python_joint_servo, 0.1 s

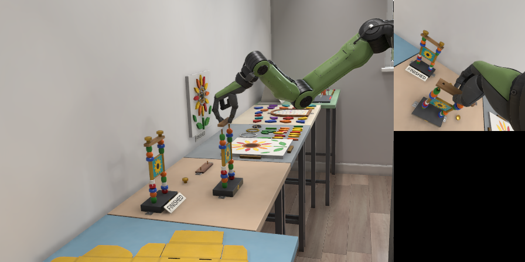R joints 35 39 89 -103 54, 546 -512 261, 3 -6 -100, 33 -94 6, 16, tips 15 30 124, 24 60 125, 7 61 125, -10 43 56. Torso joints 768. Base. Camera 1677 376 554, -72 -65 -22, -66 75 -6
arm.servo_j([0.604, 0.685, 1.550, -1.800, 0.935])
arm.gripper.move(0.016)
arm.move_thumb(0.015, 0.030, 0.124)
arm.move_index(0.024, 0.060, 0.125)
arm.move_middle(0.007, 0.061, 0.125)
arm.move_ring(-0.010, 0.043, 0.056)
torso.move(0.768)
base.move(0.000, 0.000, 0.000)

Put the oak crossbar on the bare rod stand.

arm.servo_j([0.615, 0.681, 1.535, -1.804, 0.924])
arm.gripper.move(0.001)
arm.move_thumb(0.017, 0.043, 0.120)
arm.move_index(0.022, 0.051, 0.123)
arm.move_middle(0.006, 0.055, 0.123)
